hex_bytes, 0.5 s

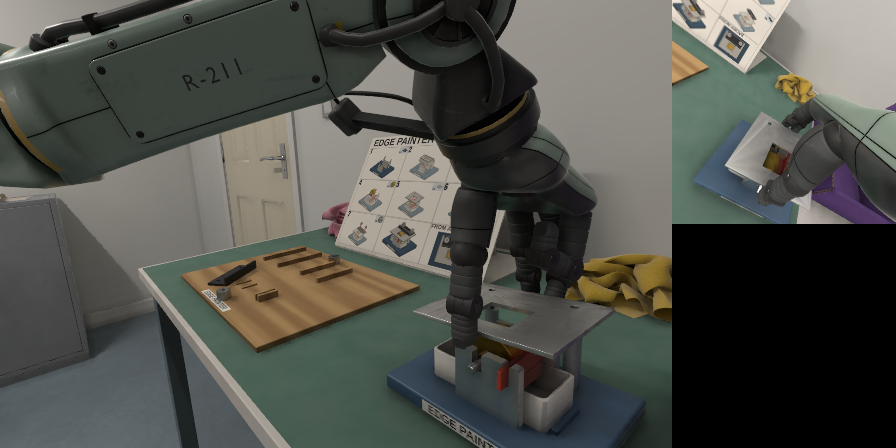R 145 151 321, -1 100 2, 81 -1 58, 106, tips 20 -4 149, 31 120 151, 8 120 150, -13 52 67. Camera 251, -1 20 98, 100 7 0

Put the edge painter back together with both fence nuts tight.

7FE7F288C7F28877EC35C800800800800800800800800800800800800
